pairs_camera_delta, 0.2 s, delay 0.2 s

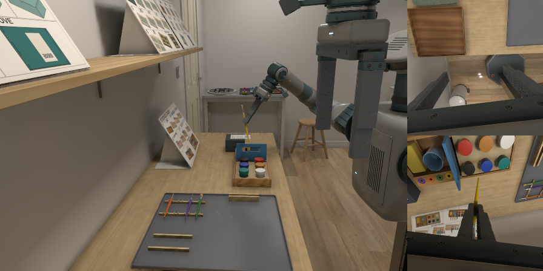R 199 -70 1443, -50 82 27, -37 9 -93, 8. L 212 -2 484, 4 95 30, 2 -30 95, 128. Base. Camera 627, -4 -95 -30

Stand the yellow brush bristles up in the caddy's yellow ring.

R: position x=+8 y=+8 z=+87 rotation rx=+14.4 ry=-15.8 rz=+6.4 grip=-8 | L: position x=+0 y=+0 z=+0 rotation rx=-0.1 ry=+0.0 rz=+0.0 | base forward=+0 left=+0 turn_left=+0.0
